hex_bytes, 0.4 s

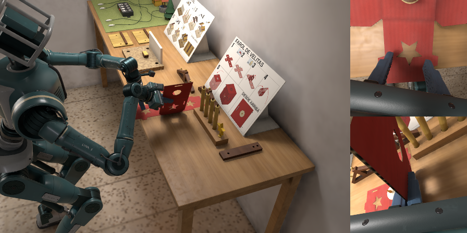R 2 904 1199, 72 53 44, 28 35 -89, 1. L -125 981 1268, 26 96 -7, 8 -9 -99, 54. Base. Camera 1025, 2 64 77, 100 -3 0

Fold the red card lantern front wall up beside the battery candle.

7ED7B77987F67706E7FFF6288447476E4AA4A23FFF800800800
